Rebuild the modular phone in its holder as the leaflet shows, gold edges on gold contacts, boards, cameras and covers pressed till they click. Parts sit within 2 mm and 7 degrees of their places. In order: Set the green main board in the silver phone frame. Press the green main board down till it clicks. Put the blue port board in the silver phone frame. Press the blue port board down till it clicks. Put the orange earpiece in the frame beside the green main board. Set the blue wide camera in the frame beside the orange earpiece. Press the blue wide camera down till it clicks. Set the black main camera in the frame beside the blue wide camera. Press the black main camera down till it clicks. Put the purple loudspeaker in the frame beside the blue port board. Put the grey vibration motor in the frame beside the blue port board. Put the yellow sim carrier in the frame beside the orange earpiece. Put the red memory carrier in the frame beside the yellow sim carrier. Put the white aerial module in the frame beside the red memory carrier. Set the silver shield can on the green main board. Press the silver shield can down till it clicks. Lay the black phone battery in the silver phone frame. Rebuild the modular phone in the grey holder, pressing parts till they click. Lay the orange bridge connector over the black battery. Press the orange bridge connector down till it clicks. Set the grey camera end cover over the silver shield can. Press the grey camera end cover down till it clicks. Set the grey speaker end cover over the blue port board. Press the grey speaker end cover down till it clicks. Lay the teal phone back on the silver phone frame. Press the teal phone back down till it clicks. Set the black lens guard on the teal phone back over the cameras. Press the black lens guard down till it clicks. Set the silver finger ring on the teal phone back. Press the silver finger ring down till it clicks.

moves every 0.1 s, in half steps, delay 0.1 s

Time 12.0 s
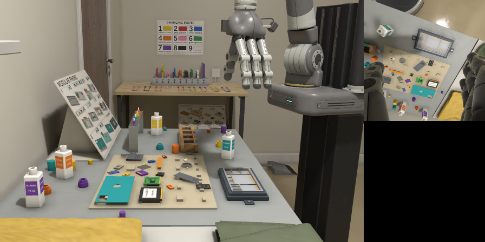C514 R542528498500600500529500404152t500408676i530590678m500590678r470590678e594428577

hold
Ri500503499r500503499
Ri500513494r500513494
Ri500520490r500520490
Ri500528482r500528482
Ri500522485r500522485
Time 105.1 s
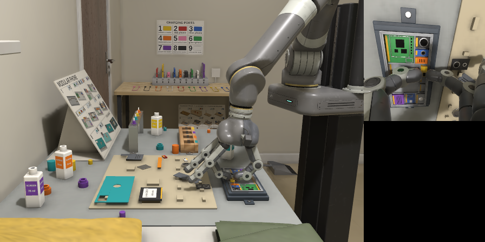C514 R536597482492600500400492496005t500484658i530613667m500512660r470620661e604462521

Ri500502499m500504500r500501500
Ri500506496r500503498
Ri500507494m500502500r500503497
Ri500507494r500504497
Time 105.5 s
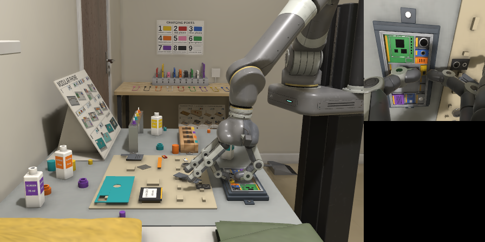C514 R536597482491600500400491496011t500481658i530617664m500516660r470620661e604462521

Ri500506495r500503497
R500496500
R500490500r500501499
R500484500r500505496
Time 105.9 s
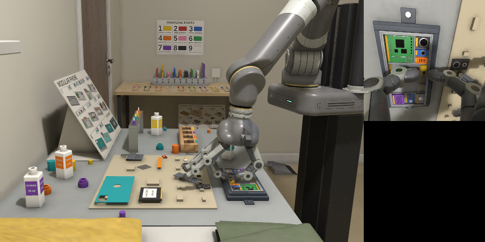C514 R536596482491600500400491496012t500481658i530624657m500517660r470621660e604461522

R499480502r500505496
R499478502r500502498
R500482500
hold
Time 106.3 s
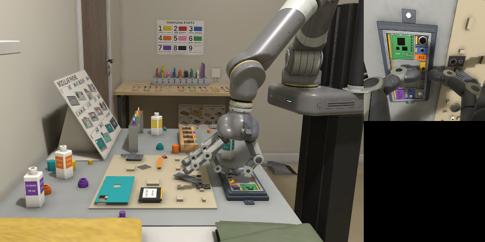C514 R536592482491600500400491496012t500481658i530624657m500517660r470625657e605459523

Rr500502498
hold
hold
R490494513500498500500t500499500m500501500
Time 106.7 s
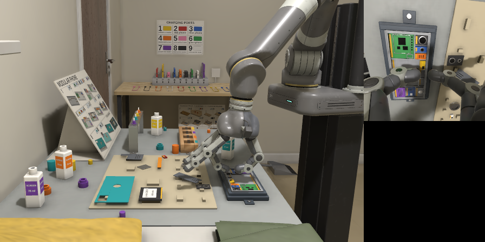C514 R536591482491600500400491496012t500481658i530624657m500517660r470622659e605459523

R476490529500494500500
R458492551500490500500
R441496570500486500500
R431500583499484497500
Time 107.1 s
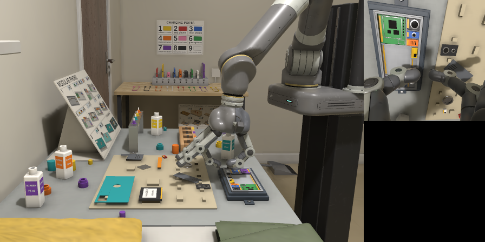C514 R529590490491600499401491490014t500480658i530624657m500517660r470622659e601456526

R426502590501484498500
R426502590500484500500e437490534
R426502590500482500500e439492535
R424500589500482500500
